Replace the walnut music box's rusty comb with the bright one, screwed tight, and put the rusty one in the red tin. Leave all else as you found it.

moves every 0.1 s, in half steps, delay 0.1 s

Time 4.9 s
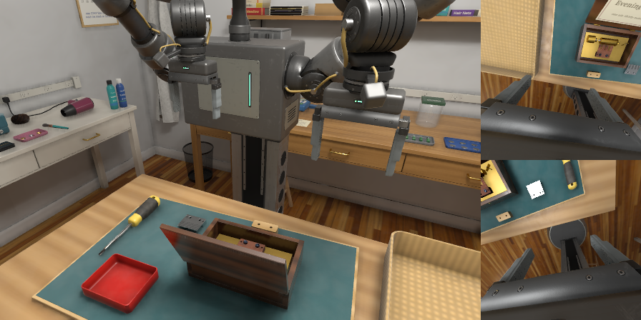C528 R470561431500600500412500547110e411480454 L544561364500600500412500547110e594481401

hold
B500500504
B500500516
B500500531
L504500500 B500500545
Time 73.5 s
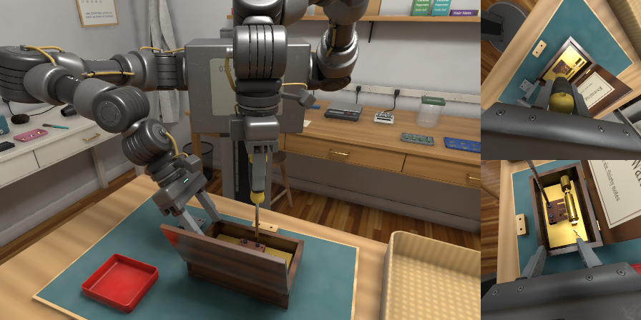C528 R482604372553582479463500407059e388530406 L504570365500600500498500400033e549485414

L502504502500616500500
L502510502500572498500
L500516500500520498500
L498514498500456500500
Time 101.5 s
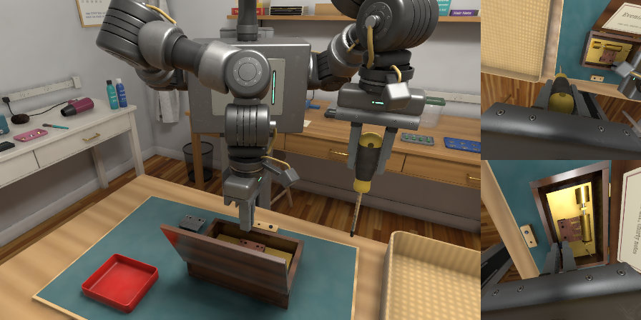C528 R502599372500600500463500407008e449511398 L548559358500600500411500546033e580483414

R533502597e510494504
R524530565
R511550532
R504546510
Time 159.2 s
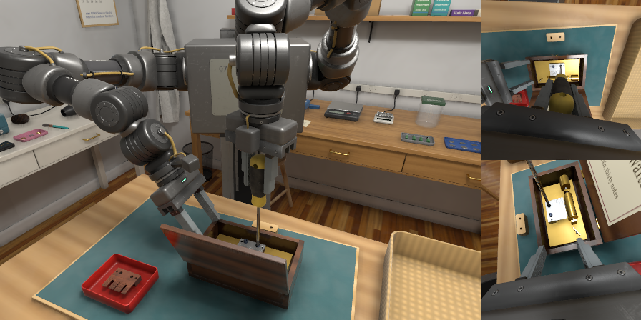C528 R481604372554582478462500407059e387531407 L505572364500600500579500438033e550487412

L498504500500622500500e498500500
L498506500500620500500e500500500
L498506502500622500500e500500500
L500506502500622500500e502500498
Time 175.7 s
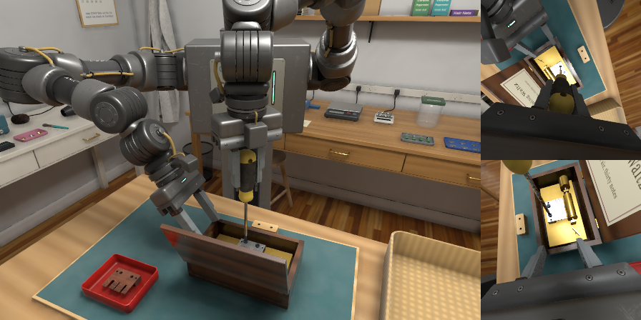C528 R481604372554581478462500407059e387531407 L500572368500600500596500529032e546486414

L498508498500622500500e498500500
L498508498500622500500e498502498
L498508498500620500500e502506496
L498508498502620500500e502506494
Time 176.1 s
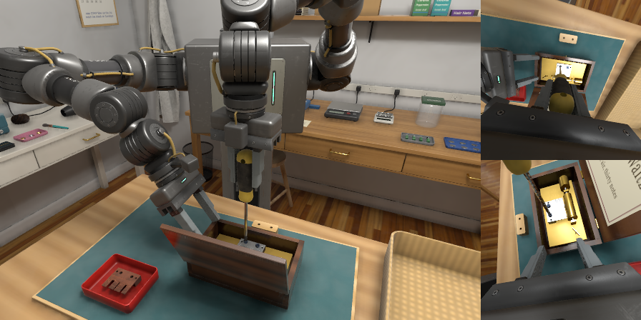C528 R481604372554581478462500407059e387531407 L500572368500600500584499446032e545486414

L498508498502622500500e502504496
L498508500502622500500e502502498
L498508500502620502500e504502498
L498508500502622500500e504502498
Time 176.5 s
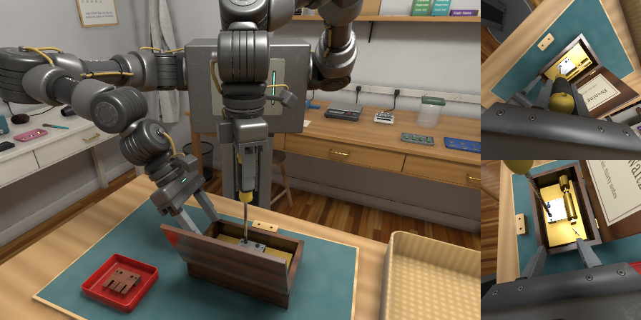C528 R481604372554581478462500407059e387531407 L499572367501600499524499403032e545486414

L500508500502622500500e504504496
L500508500502614500500e504506494
L500508500502572500500e504506494
L500508500502528500500
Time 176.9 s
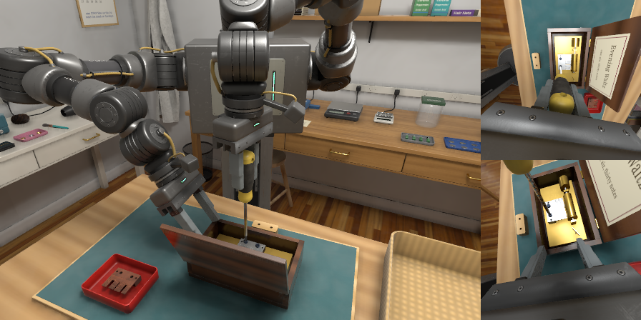C528 R481604372554581478462500407059e387531407 L499572368500600499434500425032e545486414

hold
hold
L500494500
L502480500502494500500
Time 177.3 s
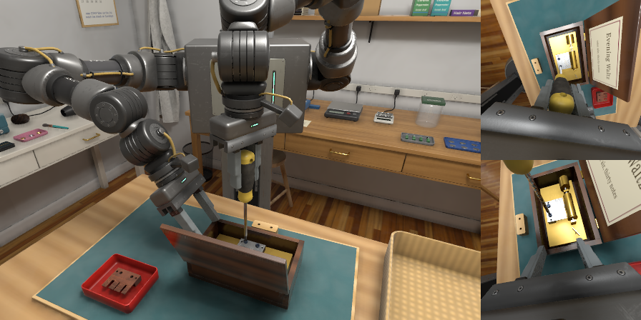C528 R481604372554581478462500407059e387531407 L499572368500600499425500434032e545486414

L502478498500452500500
L500490498500408500500
L500500498500384500500
L500502496500380500500
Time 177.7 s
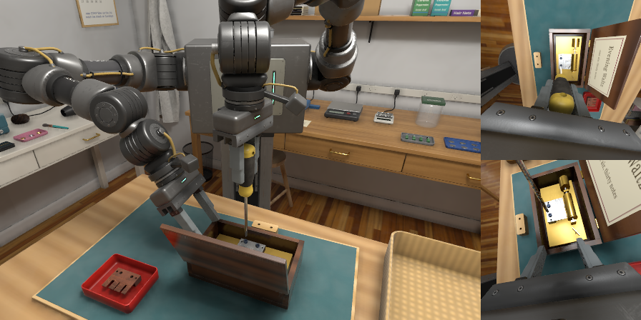C528 R481604372554581478462500408059e387531407 L499569368500600500451500413032e546487414

L502500498500380500500
L502500498498380500500e508518486
L502500498498380500500e506508494
L502502500500378500500e502502498
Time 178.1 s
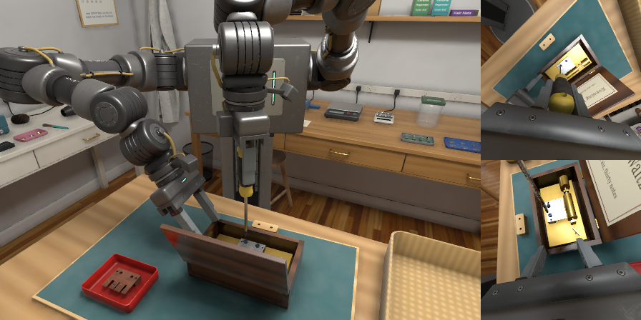C528 R481604372554581478462500408059e387531407 L499569367500600500525500403032e547491410

L502500500500378500500e502500500
L502502500500380500500e502500500
L500502500500380500500e500498502
L500500500498380500500e502498502
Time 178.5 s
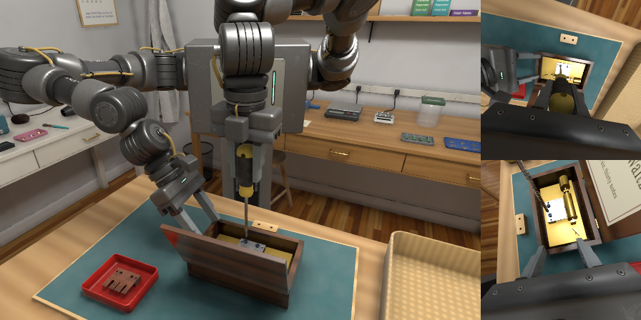C528 R481604372554581478462500408059e387531407 L500569367500600500595500468032e548492409

L500500500498378500500e504502498
L502502500500378500500e504502498
L502502500500378500500e502500500
L500502502500380500500e502498502
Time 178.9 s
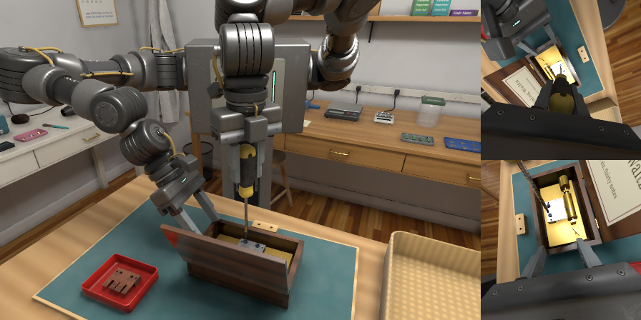C528 R481604372554581478462500407059e387531407 L500569368500600500585500553032e548492409

L498502502500378500500e500500502
L500502500500378500500e502502500
L498502500500380500500e500502500
L498502500500378502500e502502498
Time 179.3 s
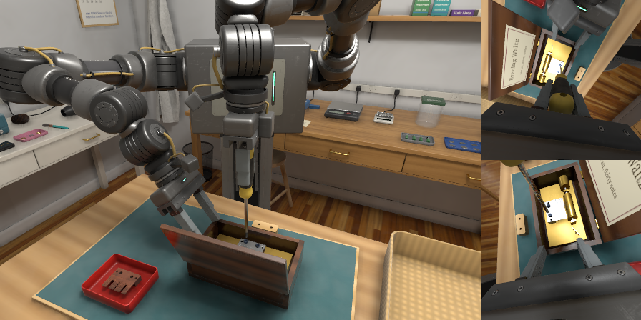C528 R481604372554581478462500407059e387531407 L500570368500600500514500599032e548492409

L498502500500378500500e502500502
L500504500500388500500
L500510500500428500500e504510492
L500516500500480500500
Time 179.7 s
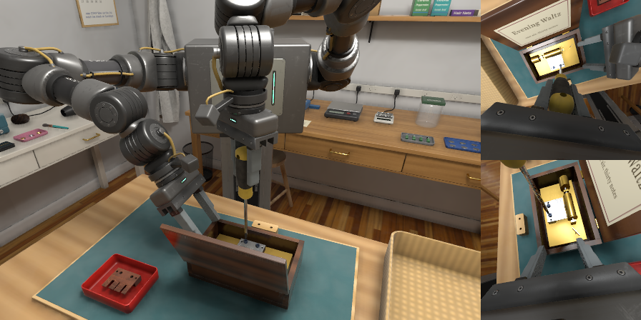C528 R481604372554581478462500407059e387531407 L500570368500600500434500575032e548493408

L502512498500544500500
L502506500502592500500
L502506500502618500500
L502504500500624498500
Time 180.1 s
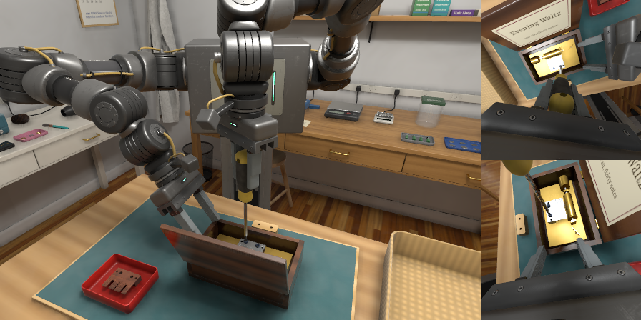C528 R481604372554581478462500407059e387531407 L500572368500600500451500587032e549492408

L500504500500622498500
L500504498500622498500
L500504496502622498500
L502504496502622498500
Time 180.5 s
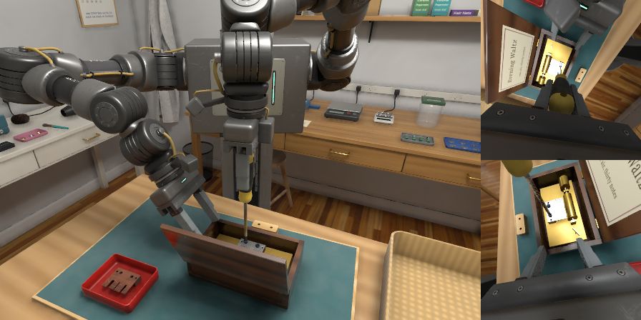C528 R481604372554581478462500407059e387531407 L500572368500600500536501593032e548488412

L502504498500622500500e494494506
L500504498500622500500e500500500
L500504496500624500500e500504498
L498504496500622500500e500502498
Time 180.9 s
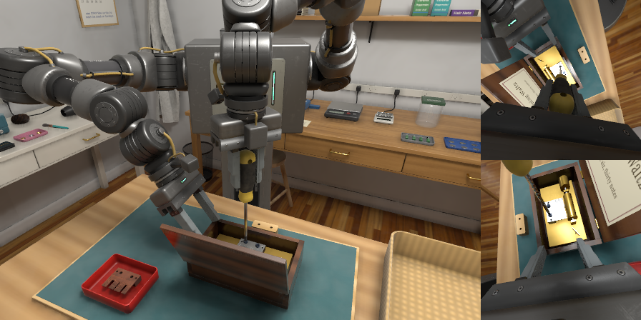C528 R481604372554581478462500407059e387531407 L500572368500600500595500532032e546486414

L498504498500622500500e502504496
L498504498500620500500e502504496
L498504498500622502500e504504496
L498504498502624502500e504502498
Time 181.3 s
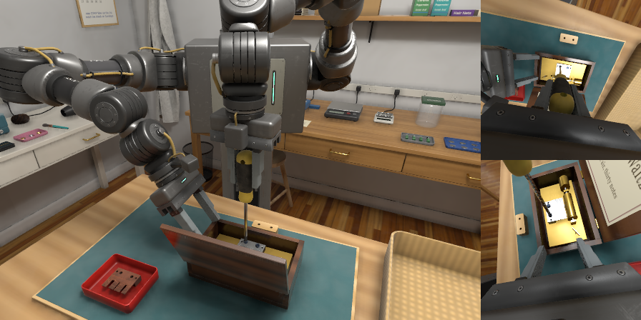C528 R481604372554581478462500407059e387531407 L500572368501600500585499448032e545486414

L498504500502622500500e502502498
L498504500500622500500e502502498
L498504500502622500500e502500500
L498504500502624500500e502500500
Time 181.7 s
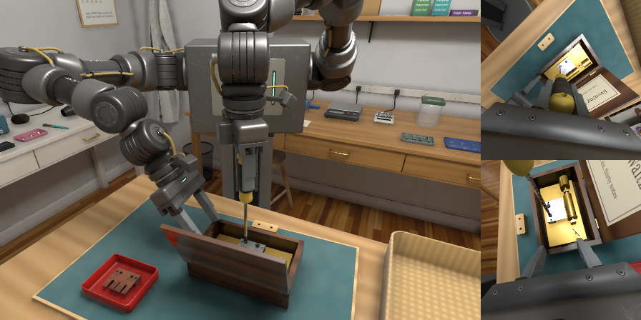C528 R481604372554581478462500407059e387531407 L499572368501600499525499403032e545486414

L498504500502622500500e502500500
L500504502502614500500e504502498
L500504500502574502500
L500504500502530502500
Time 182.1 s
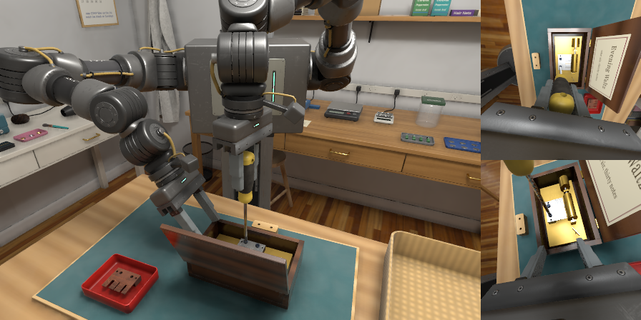C528 R481604372554581478462500407059e387531407 L499572368501600499434500425032e545486414

L500504500502506500500
hold
hold
L500490500
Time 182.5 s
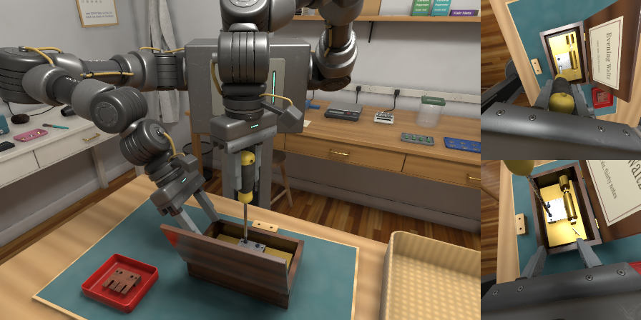C528 R481604372554581478462500407059e387531407 L499572368500600499425500434032e545486414

L502480500502494500500
L502480498500452502500
L500492498500408502500
L500500498500384500500
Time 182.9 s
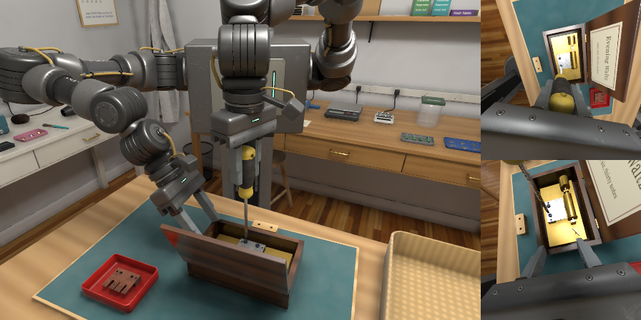C528 R481604372554581478462500407059e387531407 L499570368500600500429500430032e546485415

L502500498500380500500
L502500498500380500500
L502500498500380500500
L500500500500380500500e502514490
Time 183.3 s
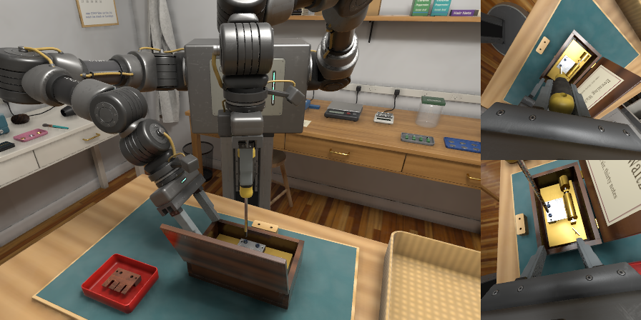C528 R481604372554581478462500407059e387531407 L500569368500600500514500401032e548490410

L500502500500380500500e500504498
L502502500500378500500e500498502
L502500500500378500500e500496502
L500500500500380500500e502498500
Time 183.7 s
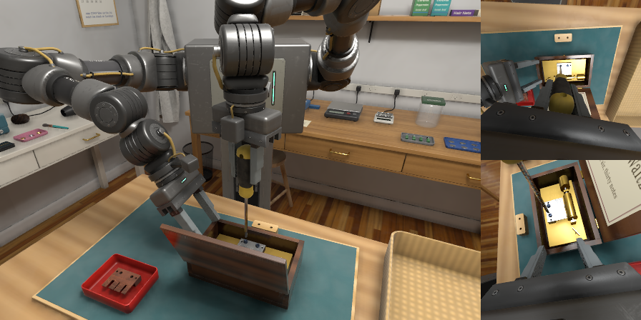C528 R481604372554581478462500407059e387531407 L500569368500600500585500448032e548492409

L500500500500378500500e500500498
L500502500500378500500e500502500
L500502500498378500500e500500500
L500502500500380500500e500500500
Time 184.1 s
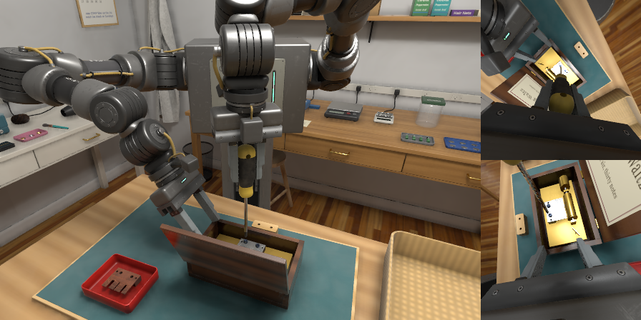C528 R481604372554581478462500407059e387531407 L500569368500600500594500533032e548492409

L500502500500380500500e500500500
L500502500500378500500e500504498
L500502500500378500500e500502498
L500502500500380500500e500500500
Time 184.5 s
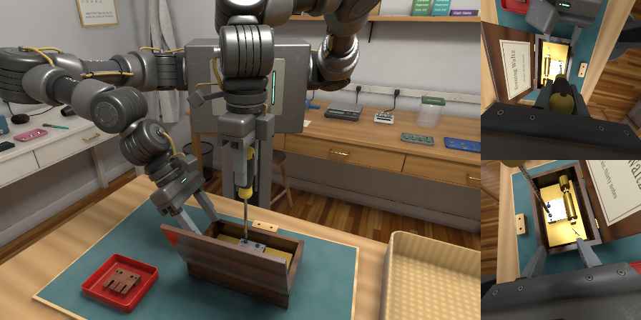C528 R481604372554581478462500407059e387531407 L500570368500600500535500594032e548492409

L498502500500380500500e500500502
L498502500500380500500e498500502
L500504500500388502500e502504496
L500510498500428500500
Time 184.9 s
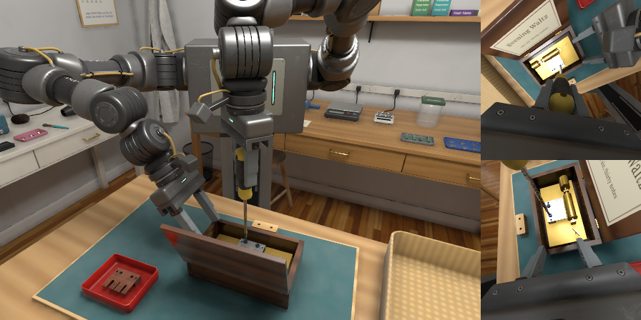C528 R481604372554581478462500407059e387531407 L500570368500600500460500592032e548492409

L500516498500478500500
L500514500500544500500
L502506500500592500500
L502506500500616500500
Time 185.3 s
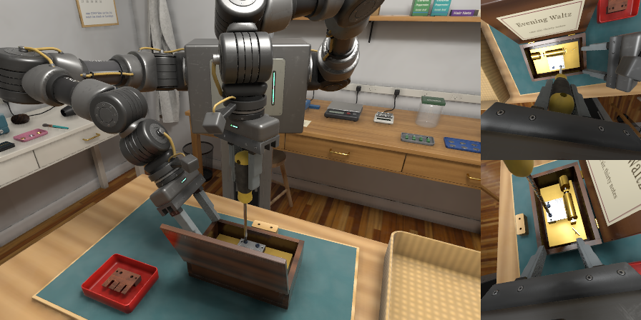C528 R481604372554581478462500407059e387531407 L499572368500600500435500576032e549493408

L502506498502622498500
L500506498502624498500
L500506498500622498500e487476522
L502506500500624500500
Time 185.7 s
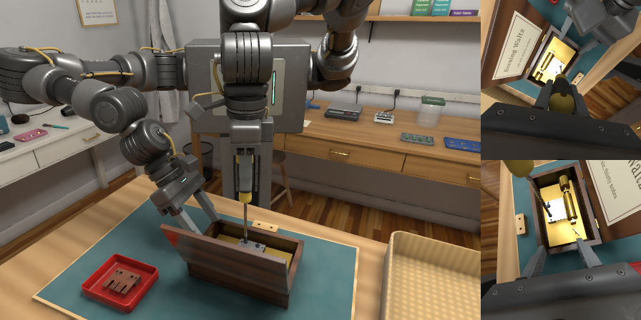C528 R481604372554581478462500407059e387531407 L500572368500600500503500600032e548489411

L502506498500624500500e494490510
L502506498500624498500e496500500
L500506498500622498500e496502498
L500506496500622498500e498502498
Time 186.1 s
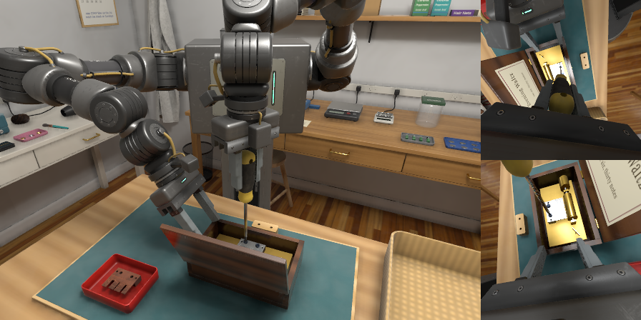C528 R481604372554581478462500408059e387531407 L500572368500600500585500552032e546486414

L500506496500622500500e498504498
L500506498500624500500e502504498
L500506498500624500500e502502498
L500506498500624500500e502502498
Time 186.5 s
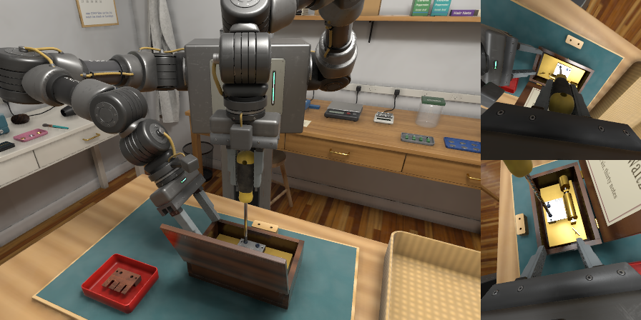C528 R481604372554581478462500408059e387531407 L500572368500600500598500479032e546486414

L500506498500622500500e502502498
L498506498502624500500e502502498
L498506498502624500500e502502498
L498506498502624502500e502502498
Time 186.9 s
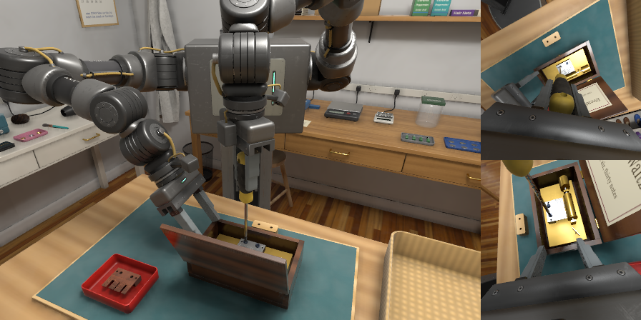C528 R481604372554581478462500408059e387531407 L500572368501600499536499407032e545486414

L500506500502624502500e504502498
L500506500502624500500e504502498
L500506500502616500500e502504496
L500506500502574500500
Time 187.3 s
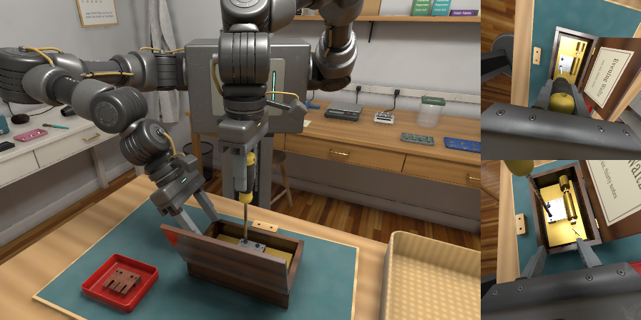C528 R481604372554581478462500407059e387531407 L499572368500600499450500413032e545486414

hold
hold
hold
L500492500502504500500
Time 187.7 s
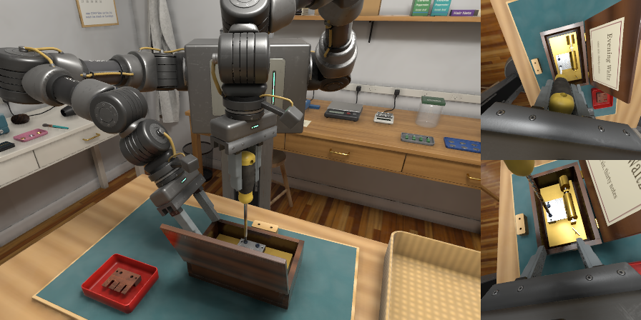C528 R481604372554581478462500407059e387531407 L499572368500600499426500433032e545486414

L502480500502496500500
L502478498500452502500
L502490498500406502500
L502500498500384500500
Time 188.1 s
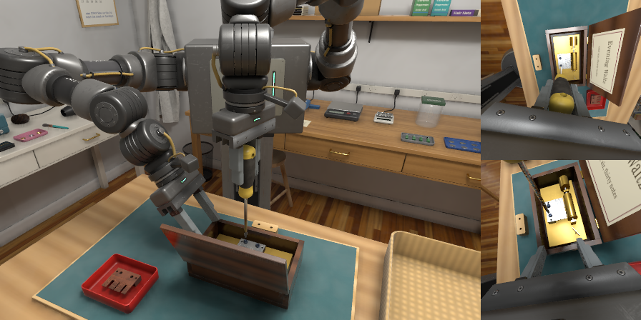C528 R481604372554581478462500407059e387531407 L500569368500600500443500418032e546485415

L500502498500382500500
L500500500500380500500
L502500500500380500500
L502500498500378500500e502514490
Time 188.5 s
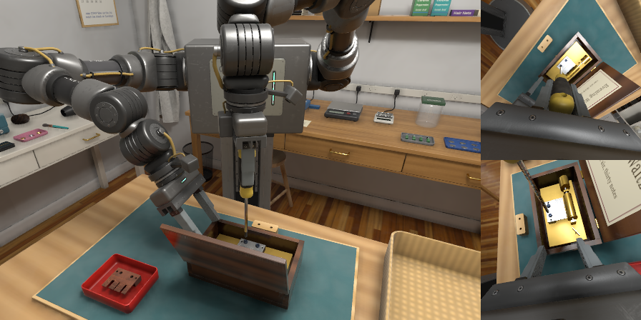C528 R481604372554581478462500407059e387531407 L500569368500600500525500403032e548490410

L500502500500378500500e498504498
L500500500500380500500e498498500
L500500500500380500500e500498500
L500502500500380500500e500498500
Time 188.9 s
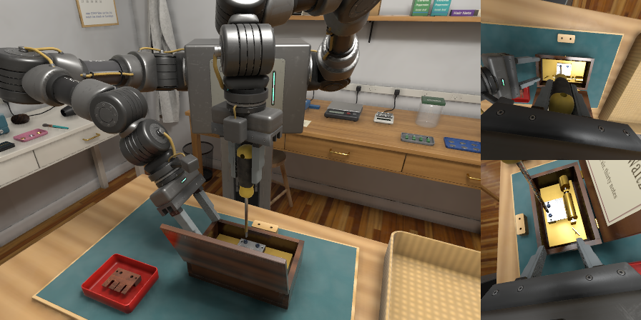C528 R481604372554581478462500407059e387531407 L500569368500600500586500448032e548492409

L500502500500378500500e500502498
L500502500500378500500e500502500
L500502500500380500500e498500502
L500502500500380500500e498500500
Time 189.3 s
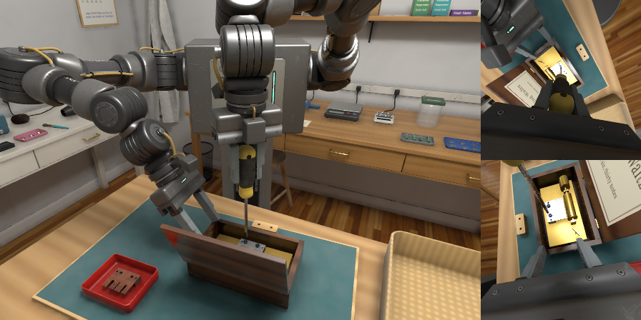C528 R481604372554581478462500407059e387531407 L500570368500600500590500543032e549492409

L500500500500380500500e500500498
L500502500500378500500e500500498
L498502500500378500500e498502500
L498502500500378500500e498502500
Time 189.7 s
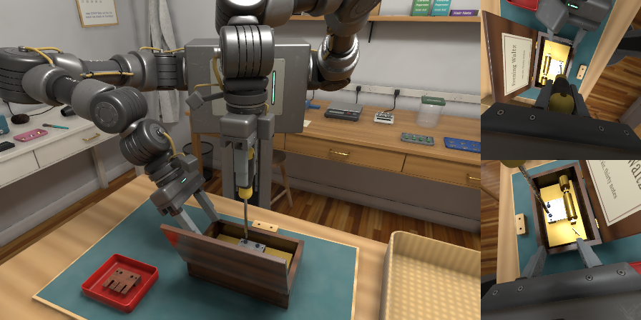C528 R481604372554581478462500407059e387531407 L500570368500600500536500593032e548492409

L500502500500378500500e500500500
L500502498500378500500e502502498
L500504498500386500500e502504498
L500512500500428500500
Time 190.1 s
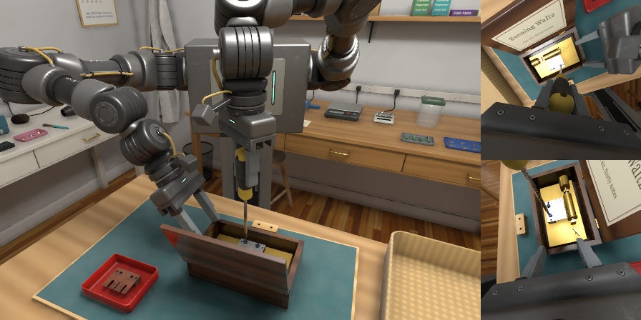C528 R481604372554581478462500407059e387531407 L500570368500600500450500587032e548492409

L500518500500480500500
L500512498500544500500
L500506500502592500500
L500506500500616500500
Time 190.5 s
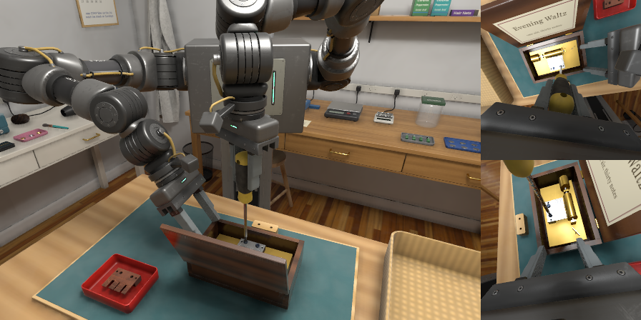C528 R481604372554581478462500407059e387531407 L500572368500600500442500581032e549493408

L500506500500624500500
L500506500502624500500e491476520
L500506498502622498500
L502506498500624498500
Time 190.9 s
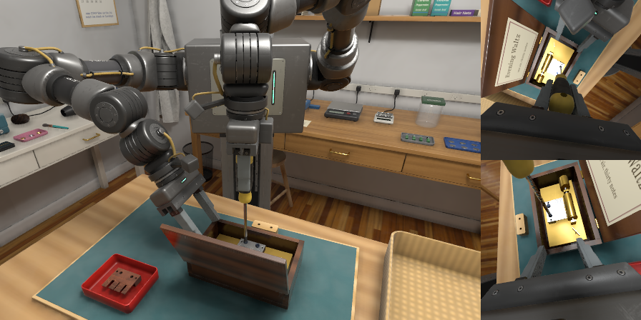C528 R481604372554581478462500407059e387531407 L500572368500600500514500599032e548489411

L502506498500624498500e496496506
L502506498500624498500e500504498
L502506498500622498500e500502498
L502506498500624500500e500500500
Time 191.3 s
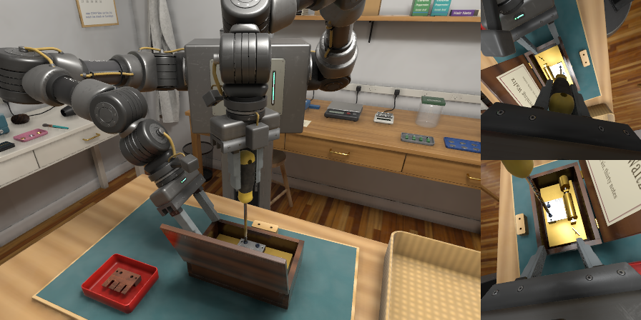C528 R481604372554581478462500407059e387531407 L500572368500600500590500543032e546487413

L500506498500624500500e500502500
L500506498500624500500e498502498
L500506498500624500500e500502498
L500506498500622500500e502504496
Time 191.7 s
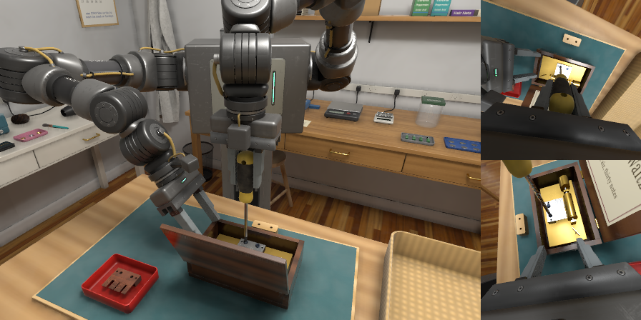C528 R481604372554581478462500407059e387531407 L500572368500600500591500458032e546486414

L500506498500624500500e500504496
L500506498502624500500e500504496
L498506498502622500500e500502498
L498506500502624500500e500502498
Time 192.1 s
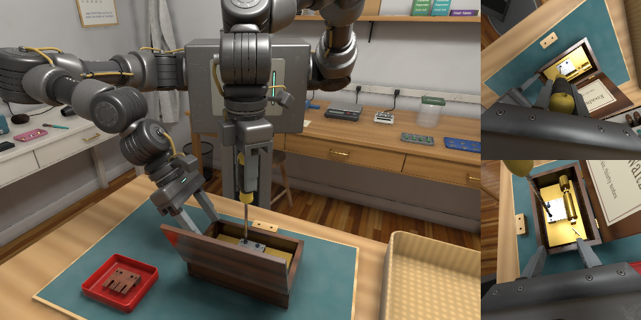C528 R481604372554581478462500407059e387531407 L500572368500600500525500403032e546487414

L498506500502624500500e500502498
L500506500502624500500e502504498
L500506500502616500500e502502498
L500506500502576500500
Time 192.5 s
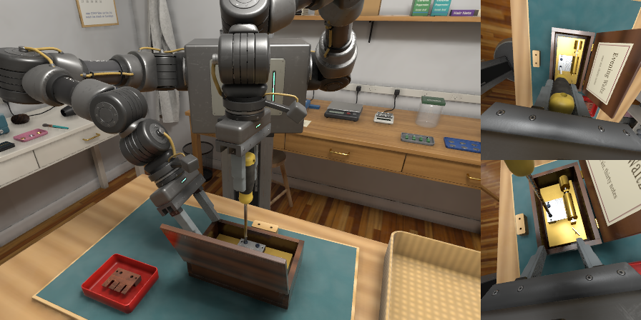C528 R481604372554581478462500407059e387531407 L499572368500600499442500418032e546486414

hold
hold
L500506500502502500500
hold
hold
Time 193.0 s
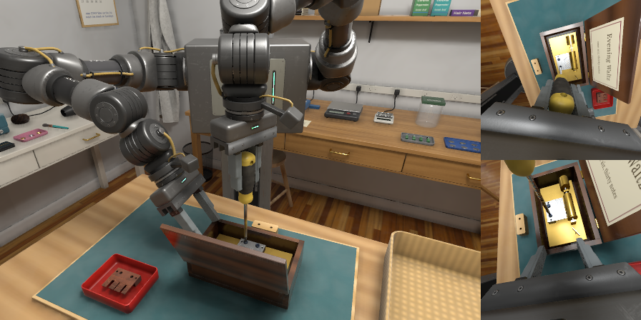C528 R481604372554581478462500407059e387531407 L499572368500600499425500433032e545486414

L502492500
L502478498502494502500
L502478498502454502500
L502492500500408500500
L500500500500384500500
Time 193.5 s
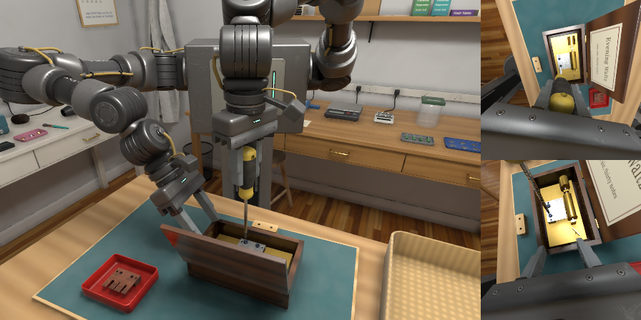C528 R481604372554581478462500407059e387531407 L500569367500600500435500424032e546485414

L500500498500380500500
L500500500500378500500
L502502500500378500500
L502500500500380500500e504514490
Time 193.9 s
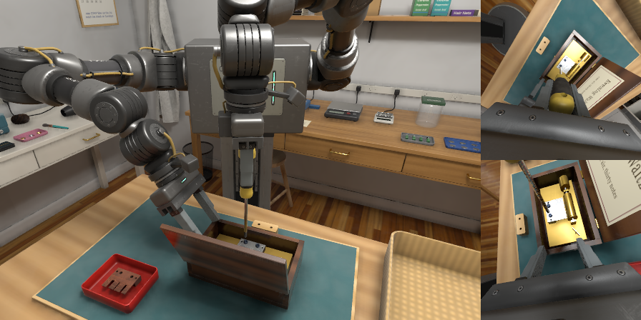C528 R481604372554581478462500407059e387531407 L500569368500600500515500401032e548490410

L500502500500382500500e498502498
L498500500500380498500e496498504
L500500500500380500500e500500500
L500502500500378500500e502502500
